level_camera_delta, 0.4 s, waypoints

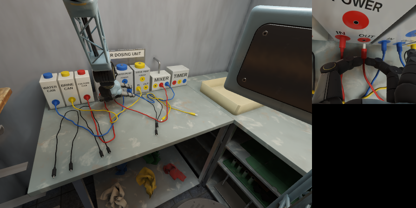R -227 491 757, -7 83 56, 89 -20 41, 2, tips 0 -15 158, 30 120 161, 0 11 160, -30 117 164. Camera 1332, 4 56 83, 100 -7 0

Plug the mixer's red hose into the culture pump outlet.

R502499501500501499498t500510494i500504497m500483490r500504497
